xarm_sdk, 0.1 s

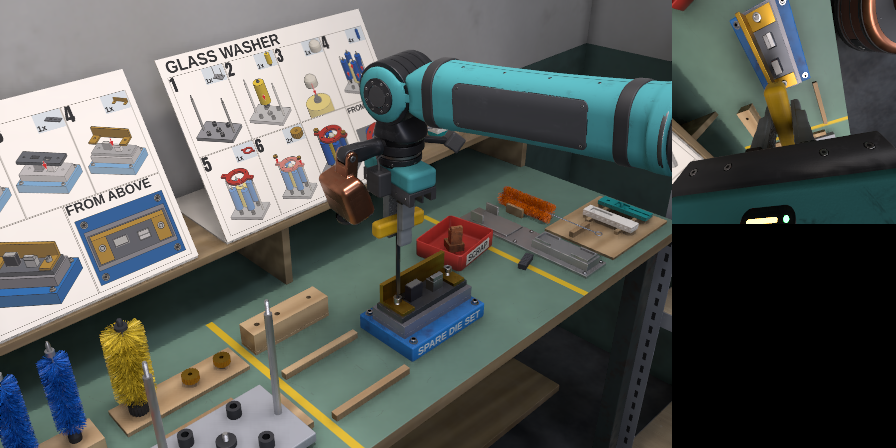R 698 79 196, 0 0 -100, -99 11 0, 19. Camera 18 713 749, 69 -53 -50, -62 -78 -4
arm.set_servo_cartesian([698.2, 79.5, 195.9, -179.8, 0.0, -96.5])
arm.set_gripper_position(149)

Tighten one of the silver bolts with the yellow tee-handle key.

arm.set_servo_cartesian([698.1, 79.4, 195.2, -179.8, 0.0, -65.1])
arm.set_gripper_position(4)
